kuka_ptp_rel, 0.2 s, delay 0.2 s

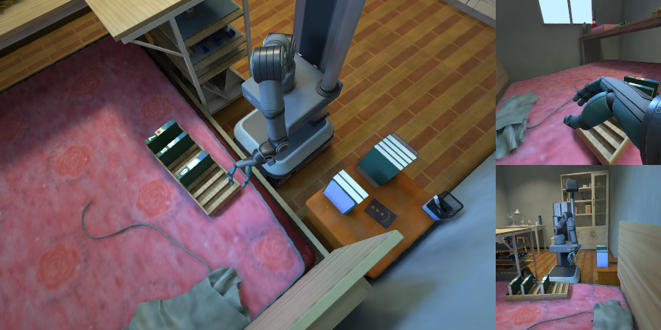R joints -38 49 10 127 56 -72 52, 444 206 263, 71 41 -56, 58 -80 15, 31, tips 13 18 104, 18 61 105, 3 62 106. Torso joints 249. Base. Camera 555 509 1135, -20 -35 -92, -77 64 -8

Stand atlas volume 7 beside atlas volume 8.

PTP_REL {A1 4.36, A2 0.66, A3 -3.21, A4 -0.36, A5 -3.40, A6 2.48, A7 2.24}
GRIP(30.9)
